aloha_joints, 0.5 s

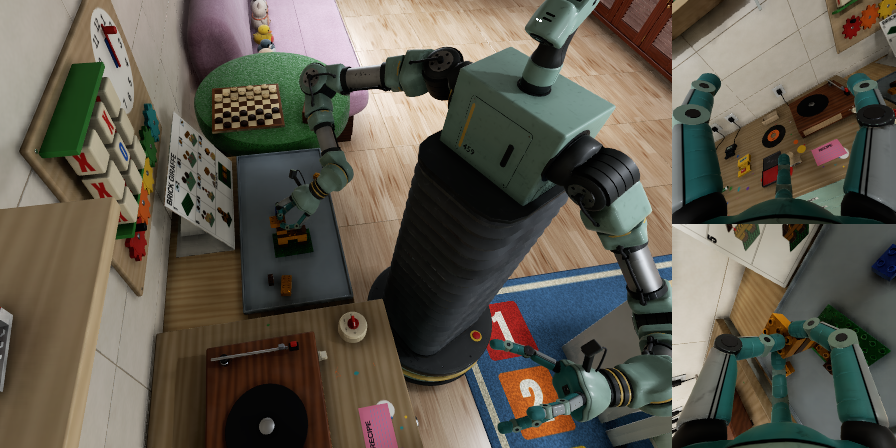R joints 59 58 -106 120 30 -92 -38, 483 -357 152, 67 -27 -69, -63 29 -72, 16, tips 0 -7 139, 21 3 143, -20 3 143. L joints -17 44 39 122 -91 55 -142, 448 379 449, 84 -53 -7, -53 -85 3, 142, tips 0 82 147, 71 -41 147, -71 -41 147. Torso joints 473. Base. Camera 802 335 1138, -36 -47 -80, -82 57 3
[-0.292, 0.774, 0.672, 2.123, -1.585, 0.955, -2.484, 1.00, 0.000, 0.082, 0.147, 0.071, -0.041, 0.147, -0.071, -0.041, 0.147, 1.022, 1.011, -1.846, 2.089, 0.518, -1.598, -0.670, 0.11, 0.000, -0.007, 0.139, 0.021, 0.003, 0.143, -0.020, 0.003, 0.143, 0.473, 0.000, 0.000, 0.000]

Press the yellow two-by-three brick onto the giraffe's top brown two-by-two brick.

[-0.284, 0.778, 0.661, 2.122, -1.593, 0.950, -2.475, 1.00, 0.000, 0.082, 0.147, 0.071, -0.041, 0.147, -0.071, -0.041, 0.147, 0.984, 0.986, -1.855, 2.038, 0.475, -1.566, -0.655, 0.01, 0.000, 0.001, 0.133, -0.012, -0.007, 0.122, 0.012, -0.008, 0.122, 0.472, 0.000, 0.000, 0.000]
